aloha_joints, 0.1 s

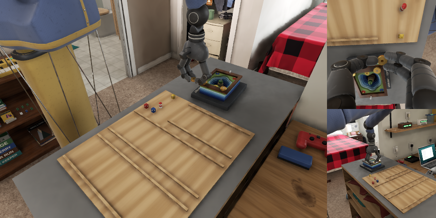R joints 105 15 -121 101 -60 8 19, 731 12 968, 0 1 -100, -91 41 0, 12, tips 0 -19 158, 15 16 160, -15 15 160. Torso joints 806. Camera 953 -728 1438, -35 69 -63, 91 42 -4
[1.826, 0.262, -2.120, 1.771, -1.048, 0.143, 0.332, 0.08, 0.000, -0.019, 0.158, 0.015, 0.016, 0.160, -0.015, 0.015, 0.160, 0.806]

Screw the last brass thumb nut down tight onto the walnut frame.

[1.845, 0.215, -2.151, 1.733, -1.014, 0.173, 0.046, 0.00, 0.000, -0.015, 0.156, 0.015, 0.012, 0.159, -0.015, 0.010, 0.158, 0.805]
